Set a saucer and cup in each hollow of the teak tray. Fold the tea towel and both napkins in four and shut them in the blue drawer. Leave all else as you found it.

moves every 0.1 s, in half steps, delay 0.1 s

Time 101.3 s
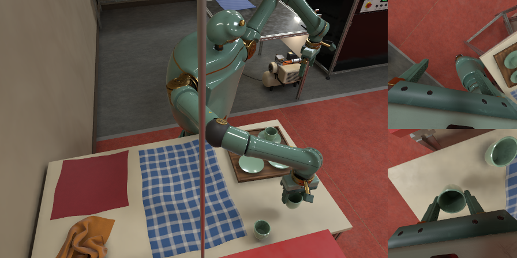C544 R583724384500600499402500481056e513658406 L634692549500600499436499423110e598613607

R507498579502494501500
R507500579501494498500
R507500576501494498500
R505500575
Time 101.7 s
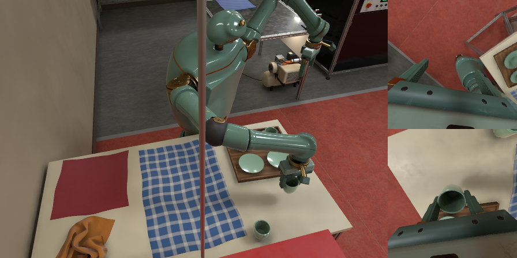C544 R584724400500600500403500478056e512657405 L634692549500600499436499423110e598613607

R505500578502496501500
R505500578500494500500
R507498576500494500500
R507498576500496500500
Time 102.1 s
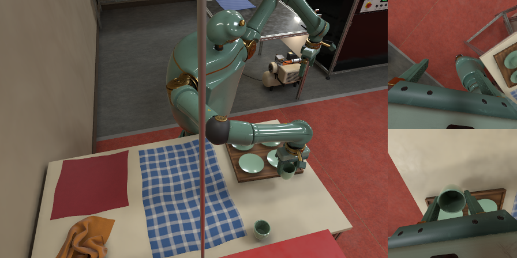C544 R585725419500600500404500474056e514656407 L634692549500600499436499423110e598613607

R507500576500496500500
R505500575501494498500
R505502575503494500500
R505506572502494501500
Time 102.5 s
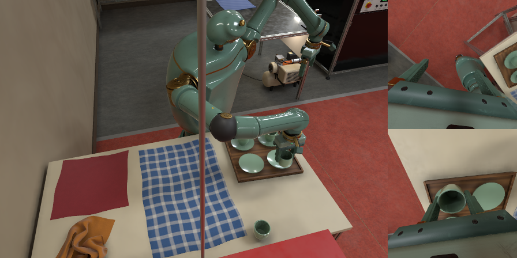C544 R586725433501600499404500471056e519655409 L634692549500600499436499423110e598613607

R503514552
R503522528
R499526510
R499524502
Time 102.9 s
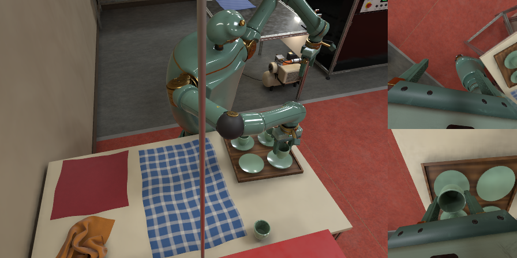C544 R587728446500600500405500468056e525657413 L634692549500600499436499423110e598613607

R499518502
R500512500
R500506500
hold
